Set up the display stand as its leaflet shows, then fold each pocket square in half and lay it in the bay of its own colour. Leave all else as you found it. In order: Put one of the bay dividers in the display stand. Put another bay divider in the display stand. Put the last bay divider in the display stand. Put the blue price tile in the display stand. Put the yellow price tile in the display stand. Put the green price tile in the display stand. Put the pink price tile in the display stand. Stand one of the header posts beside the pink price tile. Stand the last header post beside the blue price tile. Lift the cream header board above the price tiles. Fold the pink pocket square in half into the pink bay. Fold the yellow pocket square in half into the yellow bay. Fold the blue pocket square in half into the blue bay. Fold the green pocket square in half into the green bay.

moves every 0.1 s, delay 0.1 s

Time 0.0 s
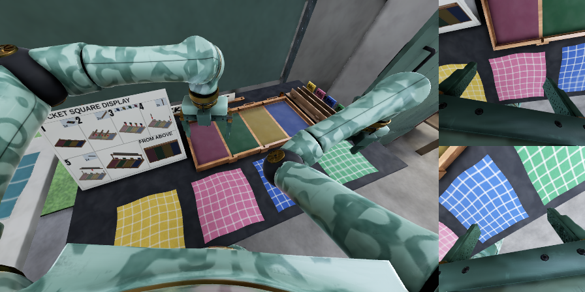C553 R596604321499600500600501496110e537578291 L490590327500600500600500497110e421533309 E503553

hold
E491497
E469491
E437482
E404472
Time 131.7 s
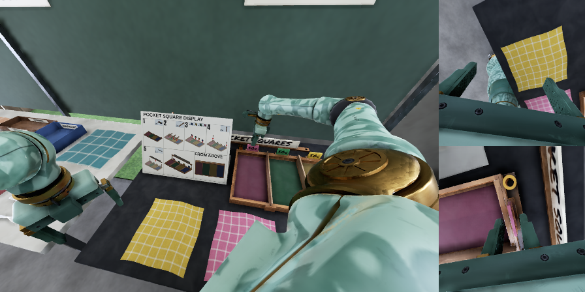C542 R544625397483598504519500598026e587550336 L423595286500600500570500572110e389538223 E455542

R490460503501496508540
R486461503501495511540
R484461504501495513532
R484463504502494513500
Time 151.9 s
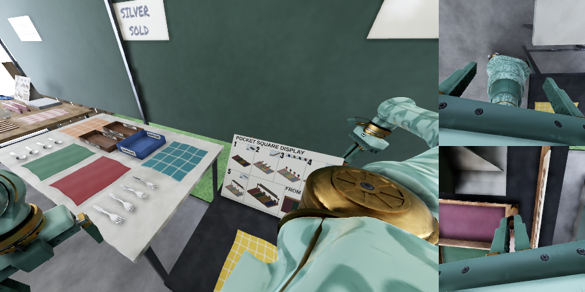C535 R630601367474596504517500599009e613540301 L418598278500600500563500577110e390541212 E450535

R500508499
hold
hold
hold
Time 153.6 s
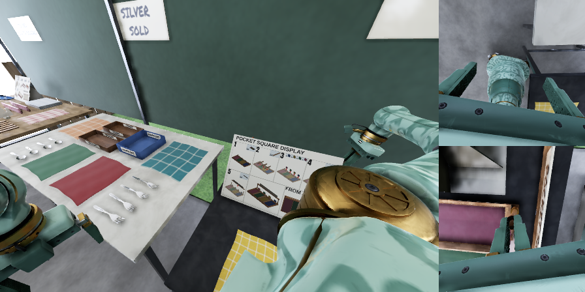C535 R630606367474597505517500599009e613543301 L418598278500600500563500577110e390541212 E450535

hold
hold
R502499499
R503498498
R502498499
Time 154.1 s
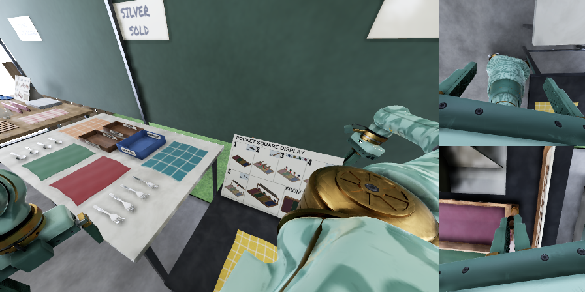C535 R631606367474597504517500599009e613543300 L418598278500600500563500577110e390541212 E450535

hold
hold
hold
R501501499
R500502499
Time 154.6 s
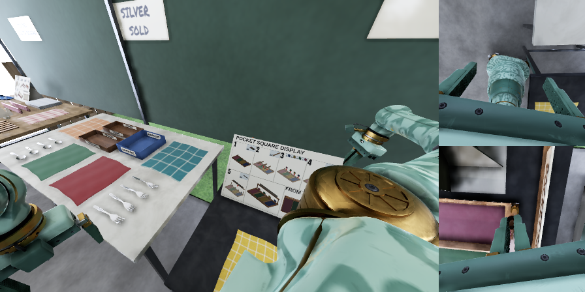C535 R631606367474596504517500599009e613543300 L418598278500600500563500577110e390541212 E450535

R500503500
R500504500
R500505500
R500505500
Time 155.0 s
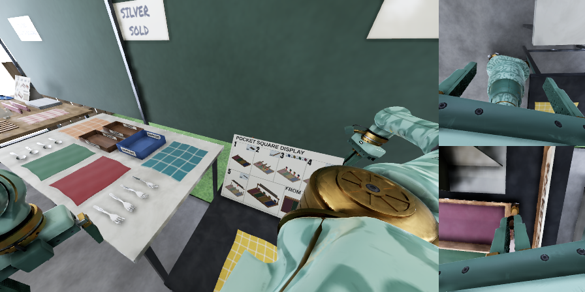C535 R631607367474596504517500599009e613544301 L418598278500600500563500577110e390541212 E450535

R500505499
R500505499
R500505500
R500505500
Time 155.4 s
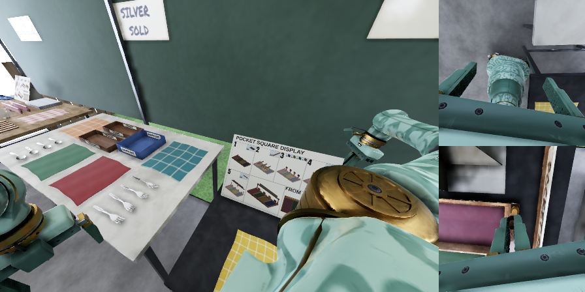C535 R631610366474596505517500599009e613545301 L418598278500600500563500577110e390541212 E450535

R500505500
R500504499
R500504499
R500505500
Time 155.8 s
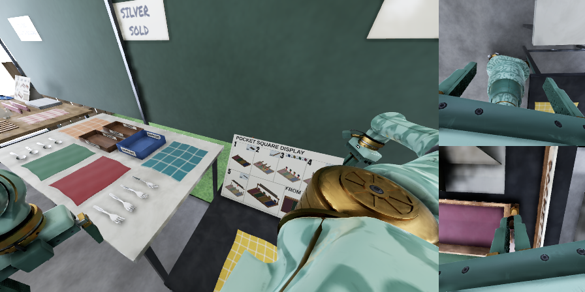C535 R631612366474596504517500599009e612546301 L418598278500600500563500577110e390541212 E450535

R500505500
R500505500
R500505500
R500505499
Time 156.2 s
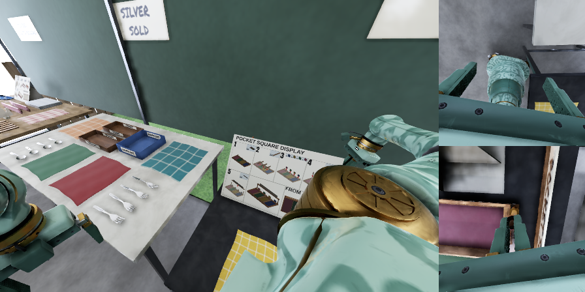C535 R631614366474596504517500599009e612548302 L418598278500600500563500577110e390541212 E450535

R500500500
hold
R501500500
hold
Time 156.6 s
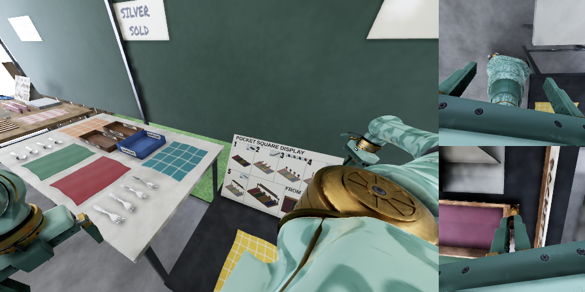C535 R631615367474596504517500599009e612548302 L418598278500600500563500577110e390541212 E450535

hold
hold
hold
R500501499
R500502499
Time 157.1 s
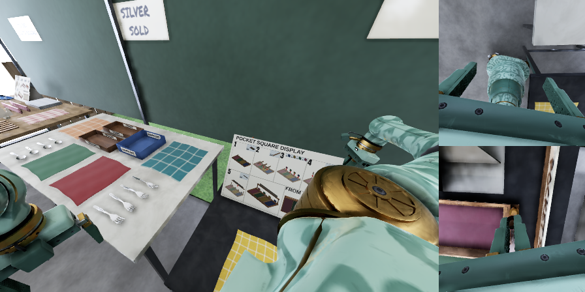C535 R631615367474596505517500599009e612548302 L418598278500600500563500577110e390541212 E450535

R501503499
R501503500
hold
hold
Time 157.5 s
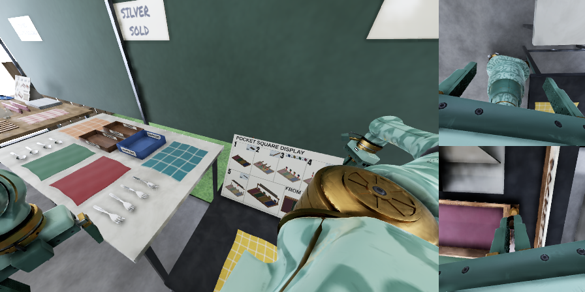C535 R631615367474596505517500599009e612548302 L418598278500600500563500577110e390541212 E450535

hold
R500504500
R500506500
R500507500
R501509500
R501509500
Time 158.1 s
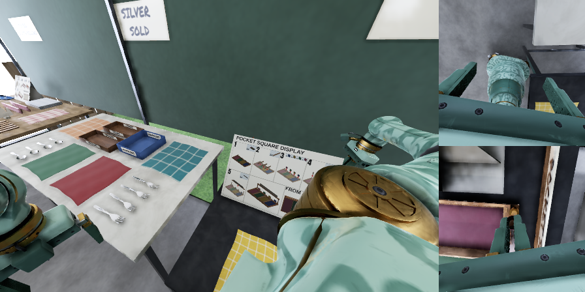C535 R632615367474596505517499599009e613548302 L418598278500600500563500577110e390541213 E450535

hold
hold
R501504500
R501500500499499499525
R501499500
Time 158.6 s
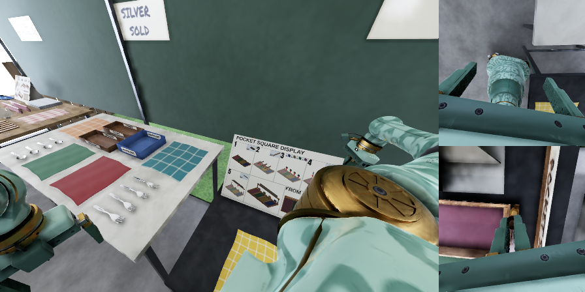C535 R631615367474596505517500599009e612548302 L418598278500600500563500577110e390541212 E450535

hold
hold
hold
hold
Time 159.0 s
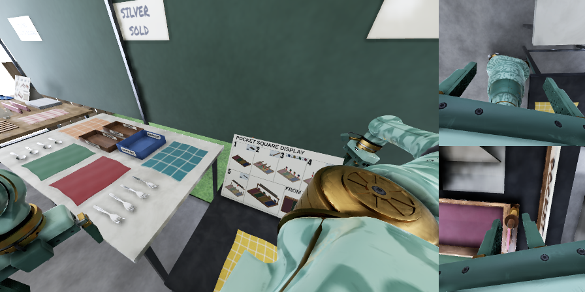C535 R631615367475597504516500599034e612548302 L418598278500600500563500577110e390541212 E450535

hold
hold
hold
hold
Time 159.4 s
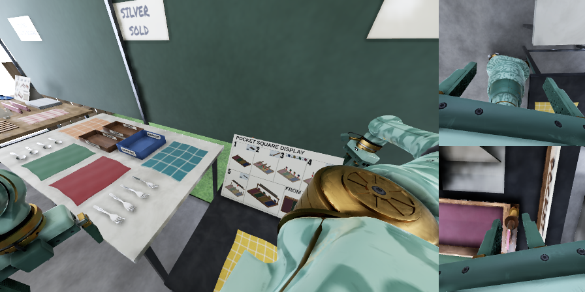C535 R631615367475597504516500599034e612548302 L418598278500600500563500577110e390541212 E450535

hold
hold
hold
R500497500
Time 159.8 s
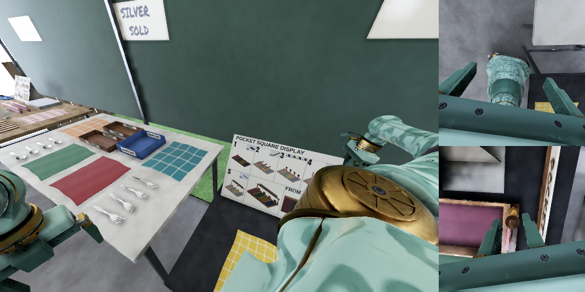C535 R631615366475597504516500599034e612548302 L418598278500600500563500577110e390541212 E450535

R500494500
R500488499
R500483499
R500477499
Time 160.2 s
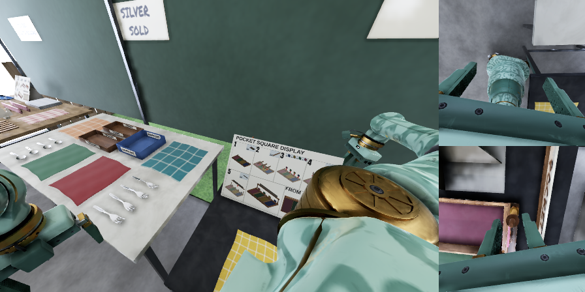C535 R631612366475597504516500599034e612546301 L418598278500600500563500577110e390541212 E450535

R500472500500501500500
R496470503
R491470506500502501500
R483478513500507501500
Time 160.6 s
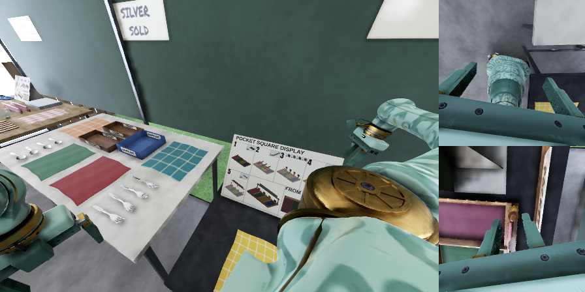C535 R631601367475597504517500599034e613540300 L418598278500600500563500577110e390541212 E450535

R474488520500512501500
R468494525501515501500
R466496527501515501500
R466496527501515501500
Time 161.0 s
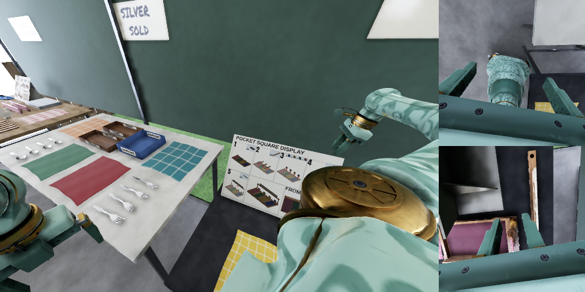C535 R618594377475596510535500594034e612535302 L418598278500600500563500577110e390541212 E450535

R466496527501515501500
R466496526501515501500
R466496526501515500500
R466496527501515500500
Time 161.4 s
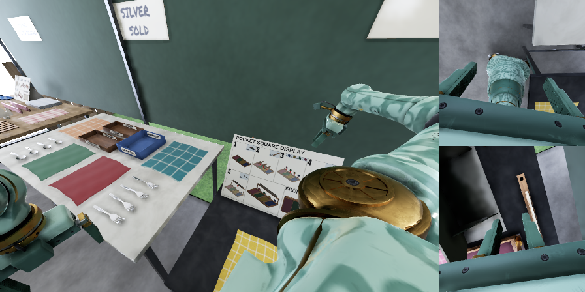C535 R603592388477596516555500583034e609532308 L418598278500600500563500577110e390541212 E450535

R466497527501515501500
R467498526501515501500
R466500526501515501500
R466502526502515501500
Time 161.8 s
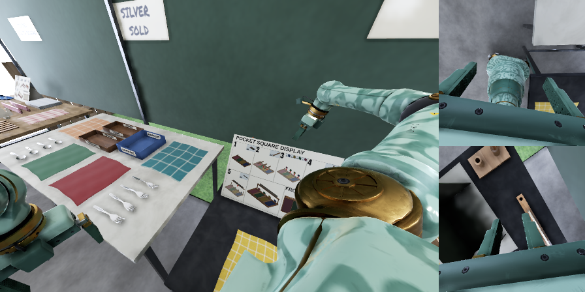C535 R588591400480596521573500568034e604530316 L418598278500600500563500577110e390541212 E450535

R467503526502516500500
R467503526502516500500
R467503527502516501500
R467503527502516501500
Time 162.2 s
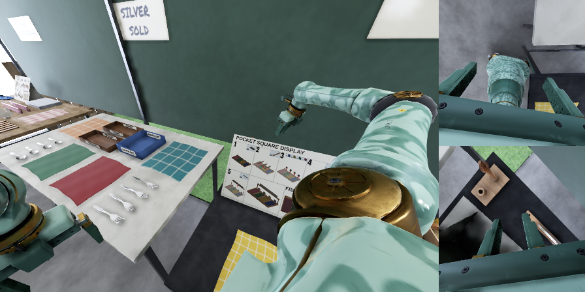C535 R573593412485595527587499549034e597532325 L418598278500600500563500577110e390541212 E450535

R467503526502516500500
R466502526502516500500
R466502526502516500500
R469505524502515500500
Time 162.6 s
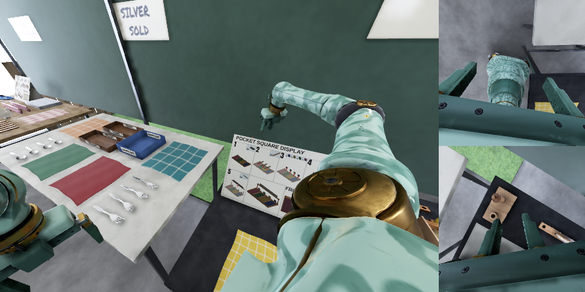C535 R560594422491595531596500530034e587541336 L418598278500600500563500577110e390541212 E450535

R473508521502514500500
R482513515501509500500
R490517508501504500500
R496518503
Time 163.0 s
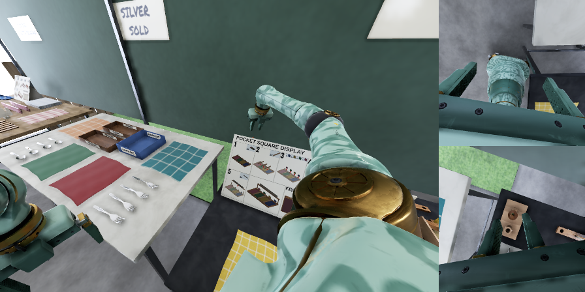C535 R548600431496594533600500510034e574550344 L418598278500600500563500577110e390541212 E450535

R499517500
R500512500
R500507500
hold
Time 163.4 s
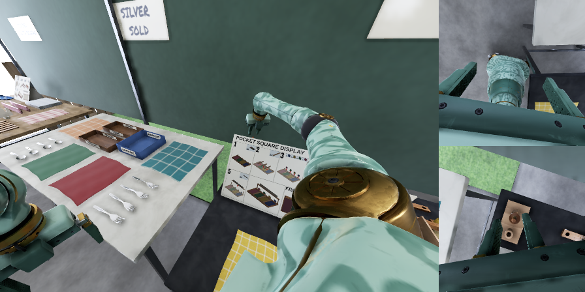C535 R548606432497594534600500509034e572553345 L418598278500600500563500577110e390541212 E450535

R501500499
hold
hold
R500504499
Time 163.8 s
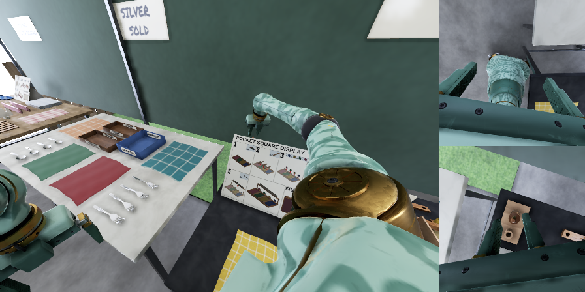C535 R548607432497594534600500509034e572553345 L418598278500600500563500577110e390541212 E450535

R501509499
R501513499
R501515499
R500514499
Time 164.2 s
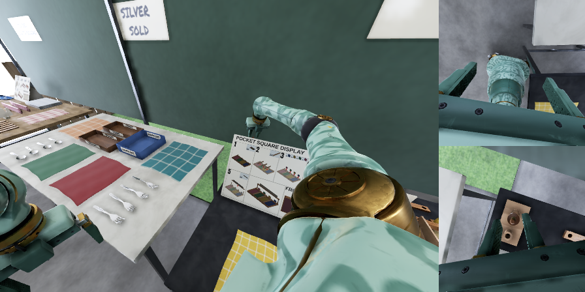C535 R548611432497594534600500509034e572554344 L418598278500600500563500577110e390541212 E450535

R500511499
R500506499
R500502499
hold
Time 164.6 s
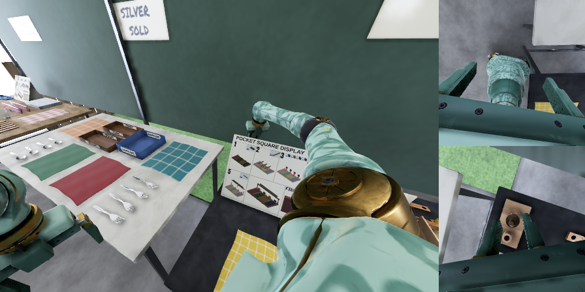C535 R548616432497594534600500509034e571555344 L418598278500600500563500577110e390541212 E450535

hold
R500499500500500500466
hold
hold
hold
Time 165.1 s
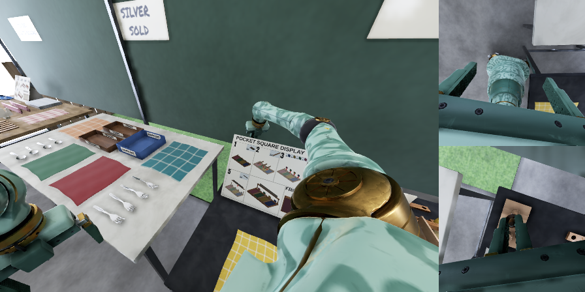C535 R548616432497594534600500509009e571555344 L418598278500600500563500577110e390541212 E450535

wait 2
R501495499
R501489499
R500480500
R500474500
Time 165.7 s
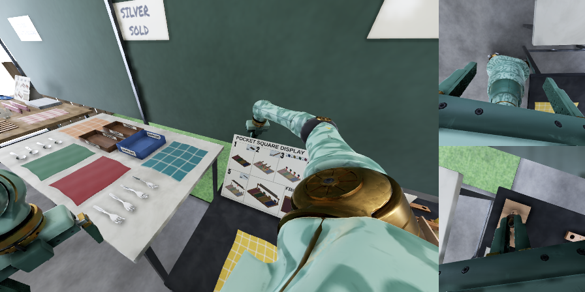C535 R548614431497594534600500509009e572555344 L418598278500600500563500577110e390541212 E450535

R501472498
R503473497
R505475494500502500500
R508476492500504500500
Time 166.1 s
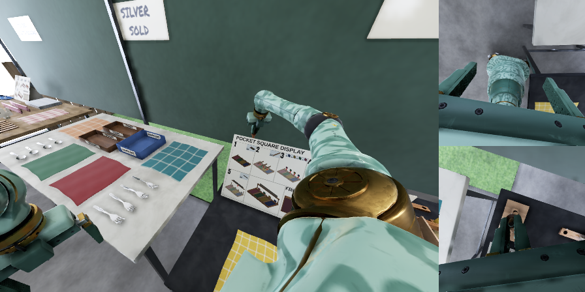C535 R549602431497594534600500509009e574551344 L418598278500600500563500577110e390541212 E450535

R509477489500504500500
R510478488500504500500
R509483490500504500500
R506489493
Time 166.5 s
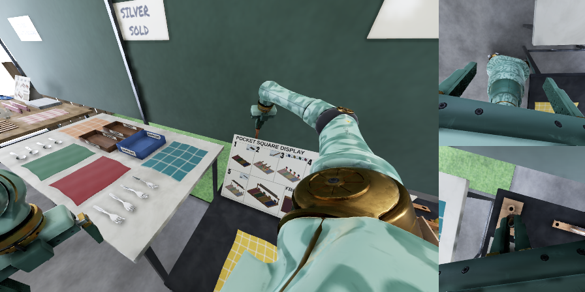C535 R552593427499594535600500504009e580546341 L418598278500600500563500577110e390541212 E450535

R503495497499501500500
hold
hold
hold
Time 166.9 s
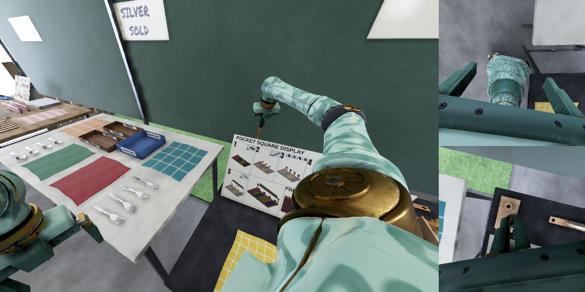C535 R554589425500594534600500501009e581545340 L418598278500600500563500577110e390541212 E450535

hold
B497499500
B490497500
B483496500
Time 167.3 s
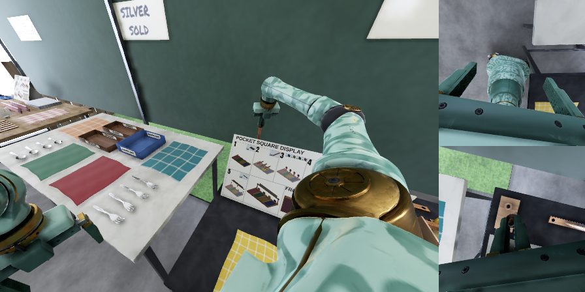C535 R554589425500594534600500501009e582545340 L418598278500600500563500577110e390541212 E450535

B477494500
B471492501
B465490501
B460489501
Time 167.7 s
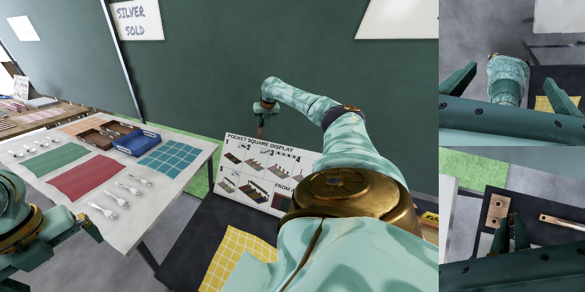C535 R554589425500594534600500501009e582545340 L418598278500600500563500577110e390541212 E450535

B455488500
B450487501
B446486501
B444485501
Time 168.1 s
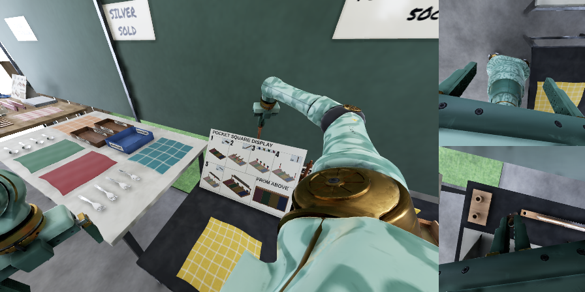C535 R554589425500594534600500501009e582545340 L418598278500600500563500577110e390541212 E450535

R501499499 B443484500
B441484501
B440484501
B440484501
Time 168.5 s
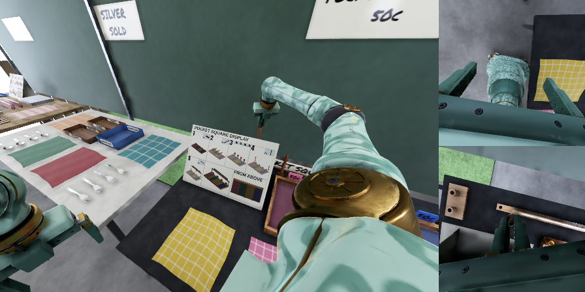C535 R554590425500594534600500501009e578545341 L418598278500600500563500577110e387541213 E450535

B441484501
B443485501
B447486500
B450486501
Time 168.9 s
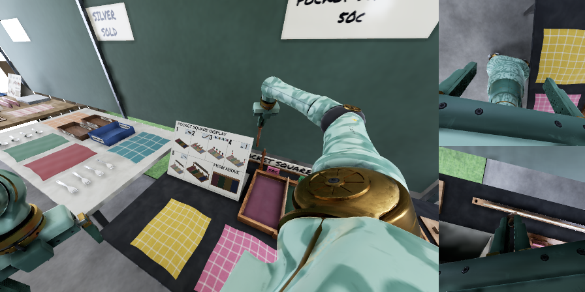C535 R553589425500594534600500501009e578545341 L418598278500600500563500577110e387541213 E450535

B453487501
B458489501
B464490500
B469491500
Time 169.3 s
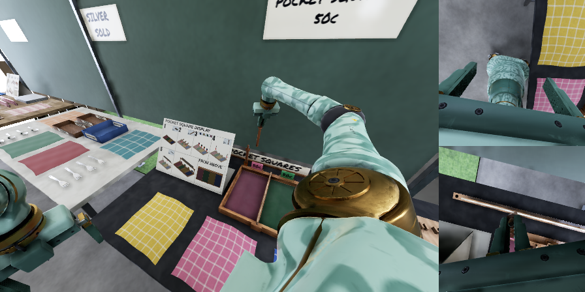C535 R553589425499594534600500501009e581545340 L418597278500600500563500577110e389541212 E450535

B475493500
B481495500
B488497500
hold
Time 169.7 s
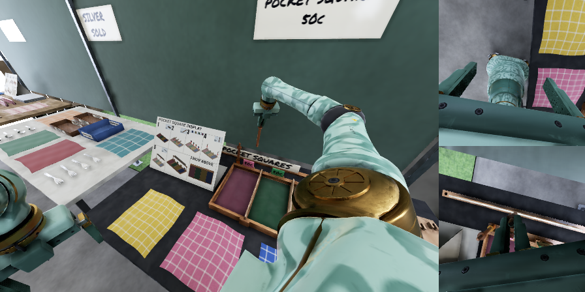C535 R553589425499594534600500501009e580545341 L418597278500600500563500577110e389541212 E450535

hold
hold
hold
hold
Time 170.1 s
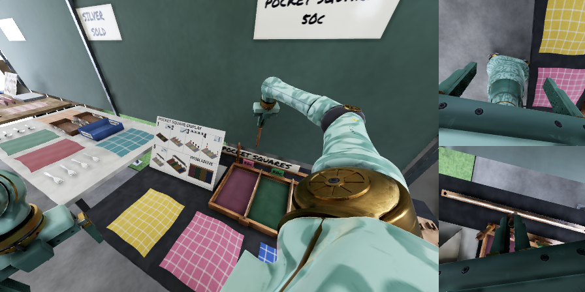C535 R554589425500594534600500501009e582545340 L418598278500600500563500577110e390541212 E450535

hold
hold
R502500498
R506500496500501500500
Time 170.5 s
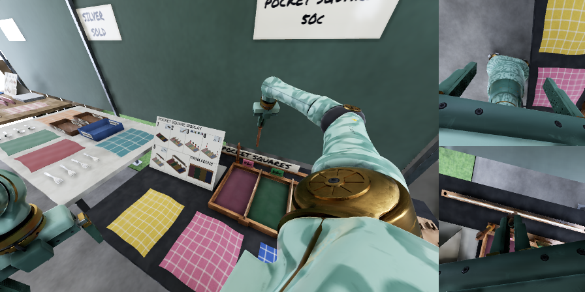C535 R554589425500594534600500501009e581545340 L418598278500600500563500577110e390541212 E450535

R511499493
R516499490500502500500
R521500486500503500500
R526501482500504500500
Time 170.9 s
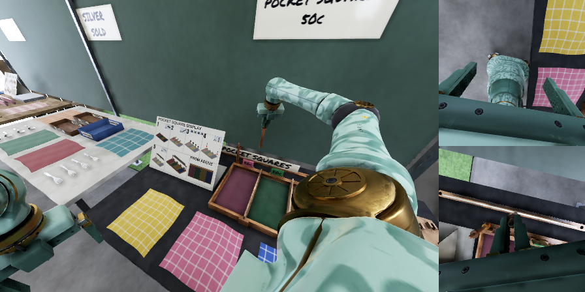C535 R559589422501594534600500499009e585541337 L418598278500600500563500577110e390541212 E450535

R531500479499504501500
R536500477499504501500
R537501476500505500500
R537501476500505500500e518483474
